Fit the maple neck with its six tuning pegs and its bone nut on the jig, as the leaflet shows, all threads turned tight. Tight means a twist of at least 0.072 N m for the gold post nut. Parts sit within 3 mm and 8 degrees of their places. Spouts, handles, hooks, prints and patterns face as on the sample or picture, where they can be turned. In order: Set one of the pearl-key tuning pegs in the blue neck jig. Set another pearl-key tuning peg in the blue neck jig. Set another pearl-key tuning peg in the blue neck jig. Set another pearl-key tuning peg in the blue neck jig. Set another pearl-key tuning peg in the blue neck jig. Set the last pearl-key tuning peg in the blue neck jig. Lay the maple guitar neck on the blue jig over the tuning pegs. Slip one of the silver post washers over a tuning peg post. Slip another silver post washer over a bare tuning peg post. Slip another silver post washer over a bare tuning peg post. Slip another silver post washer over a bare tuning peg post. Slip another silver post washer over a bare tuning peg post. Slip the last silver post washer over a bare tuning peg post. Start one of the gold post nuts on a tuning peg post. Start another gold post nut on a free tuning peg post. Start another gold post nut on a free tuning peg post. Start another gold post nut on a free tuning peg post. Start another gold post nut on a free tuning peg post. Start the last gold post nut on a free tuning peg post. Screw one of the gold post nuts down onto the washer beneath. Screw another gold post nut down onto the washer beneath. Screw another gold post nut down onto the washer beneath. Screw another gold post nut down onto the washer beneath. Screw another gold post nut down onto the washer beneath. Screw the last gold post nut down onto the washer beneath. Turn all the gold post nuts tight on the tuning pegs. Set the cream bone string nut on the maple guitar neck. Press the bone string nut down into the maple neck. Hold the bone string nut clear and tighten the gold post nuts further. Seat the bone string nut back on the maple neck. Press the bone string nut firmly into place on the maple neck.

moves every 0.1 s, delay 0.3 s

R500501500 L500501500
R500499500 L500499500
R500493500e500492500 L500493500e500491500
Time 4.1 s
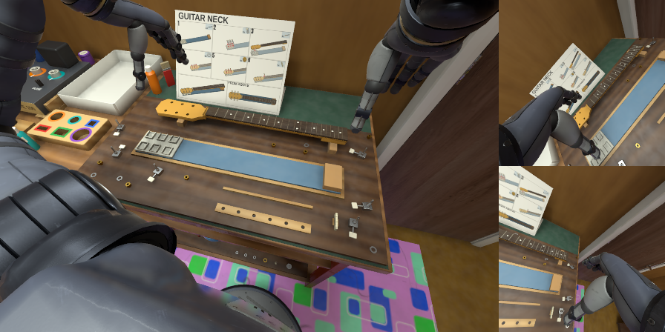C553 R546549318500600500556500583096t515488623i521606624m504606625r487607622l472604602e600507254 L456557356500600500444500417096t515512623i521394624m504394625r487393622l472396602e387562314 E533553

R500485500e500483500 L500485500e500483500
R500478499e500478500 L500478499e500477500
R500474499e499476499 L500474499e500473501
R500476499e499477499 L500476500e500475501
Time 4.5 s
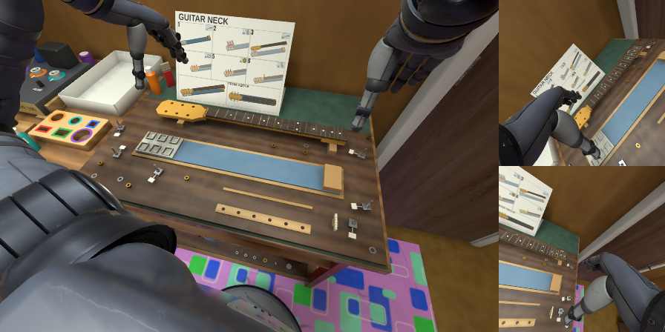C553 R546548318500600500556500583096t515488623i521606624m504606625r487607622l472604602e600507254 L456556356500600500444500417096t515512623i521394624m504394625r487393622l472396602e387562314 E533553

R500479500e500479500 L500479500e500478501
R500482500e500480500 L500482500e500480500
R500482500e500480500 L501482500e500480500
R500481500e500480500 L501481499e500480500
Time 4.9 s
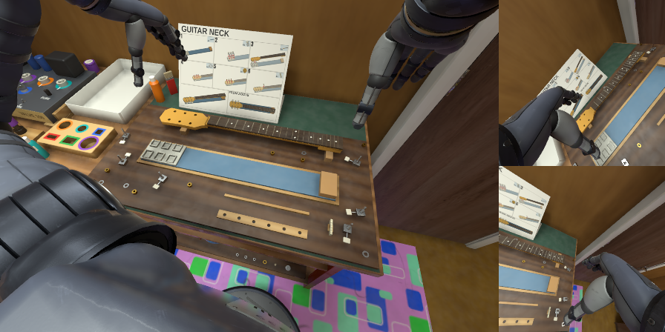C553 R546547318500600500556500583096t515488623i521606624m504606625r487607622l472604602e600508254 L456555356500600500444500417096t515512623i521394624m504394625r487393622l472396602e387561314 E533553

R501481500e500480500 L500481499e500480500
R501484499e501481500 L500484500e500483499
R500490499e501484501 L500490500e500488499
R500497500
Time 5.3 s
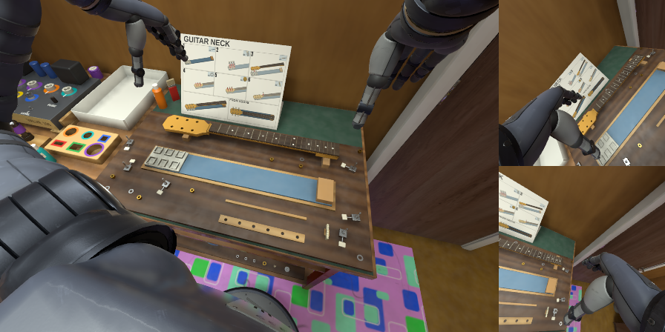C553 R546547318500600500556500583096t515488623i521606624m504606625r487607622l472604602e600507254 L456555356500600500444500417096t515512623i521394624m504394625r487393622l472396602e387560314 E533553

hold
hold
hold
hold
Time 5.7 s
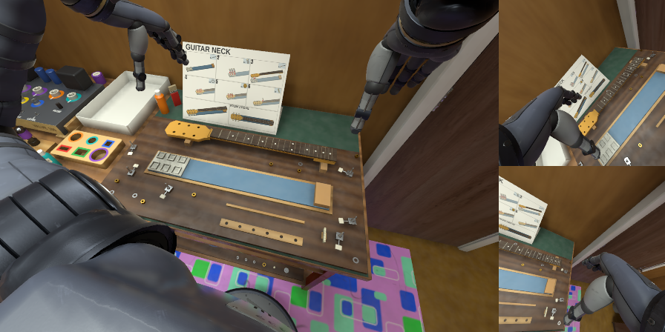C553 R546549318500600500556500583096t515488623i521606624m504606625r487607622l472604602e601507254 L456557356500600500444500417096t515512623i521394624m504394625r487393622l472396602e387562314 E533553

B500500501
B500500504
B500500510
B500500517
B500500523
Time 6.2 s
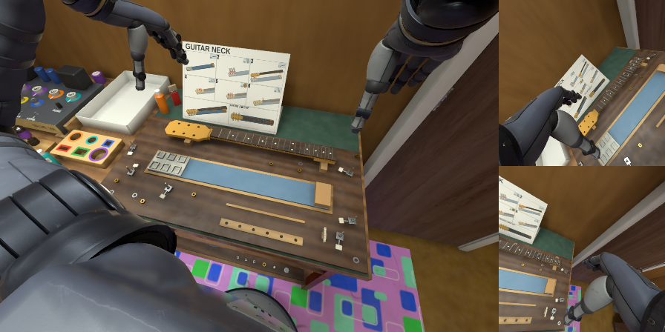C553 R546549318500600500556500583096t515488623i521606624m504606625r487607622l472604602e600507254 L456557356500600500444500417096t515512623i521394624m504394625r487393622l472396602e387562314 E533553

B500500528
R499501500 B500500534
R499501500 L499501499 B500500540
B500500545
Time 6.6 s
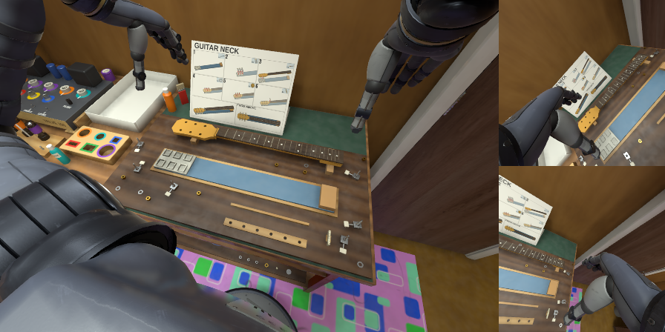C553 R546549318500600500556500583096t515488623i521606624m504606625r487607622l472604602e600507255 L456557356500600500444500417096t515512623i521394624m504394625r487393622l472396602e386562312 E533553

B500500550
L499500500 B500500554
B500500559
B500500563
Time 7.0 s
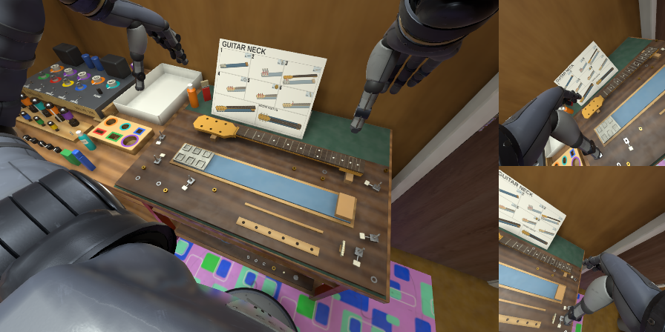C553 R545549318500600500556500583096t515488623i521606624m504606625r487607622l472604602e600507256 L456557356500600500444500417096t515512623i521394624m504394625r487393622l472396602e385562311 E533553

R499501500 B500500568
B500500571
B500500574
L499501499 B500500577
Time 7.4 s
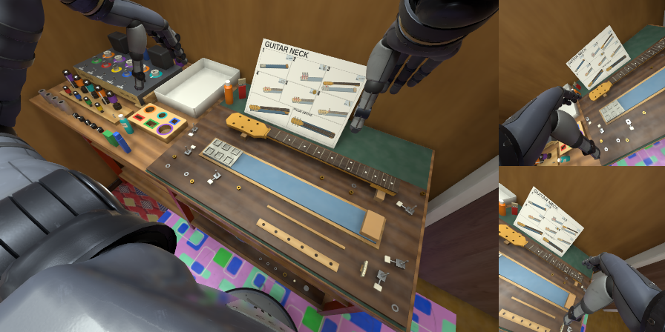C553 R545549318500600500556500583096t515488623i521606624m504606625r487607622l472604602e600507254 L456556356500600500444500417096t515512623i521394624m504394625r487393622l472396602e387562314 E533553

B500500580
B500500582
B500500584
B500500586
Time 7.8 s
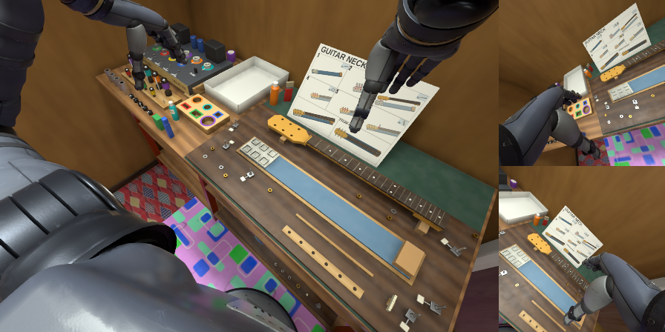C553 R545549318500600500556500583096t515488623i521606624m504606625r487607622l472604602e599507257 L456556356500600500444500417096t515512623i521394624m504394625r487393622l472396602e385562310 E533553

B500500587
B500500587
B500500587
B500500587
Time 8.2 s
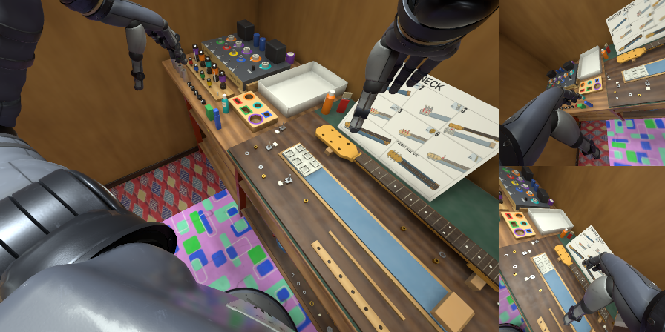C553 R545549318500600500556500583096t515488623i521606624m504606625r487607622l472604602e599507258 L456556356500600500444500417096t515512623i521394624m504394625r487393622l472396602e384563310 E533553

B500500586
B500500584
B500500583
B500500581
